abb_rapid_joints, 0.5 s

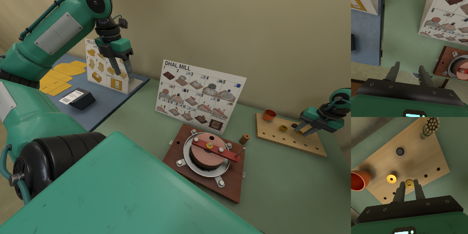R joints 91 39 -97 76 -88 84 -133, 705 -283 76, 1 0 -100, -17 -99 0, 25. L joints 136 88 -103 122 110 -116 48, 368 460 300, 0 0 -100, 17 -99 0, 53. Torso joints 560. Base. Camera 119 44 547, 53 36 -76, 56 -83 0
T_ROB_R: MoveAbsJ [90.9,39.2,-96.7,76.0,-88.2,83.8,-133.4], vmax, fine, tool0;
T_ROB_R: g_MoveTo 24.6;
T_ROB_L: MoveAbsJ [135.7,88.4,-102.9,122.4,109.9,-116.2,48.4], vmax, fine, tool0;
T_ROB_L: g_MoveTo 53.5;
Set_torso [560.4];
Set_base [0.0,0.0,0.0];

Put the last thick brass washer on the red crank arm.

T_ROB_R: MoveAbsJ [96.4,42.6,-94.9,97.3,-85.5,88.6,-115.8], vmax, fine, tool0;
T_ROB_R: g_MoveTo 0.2;
T_ROB_L: MoveAbsJ [135.6,88.4,-103.0,122.4,109.8,-116.1,48.4], vmax, fine, tool0;
Set_base [-0.1,0.1,0.0];
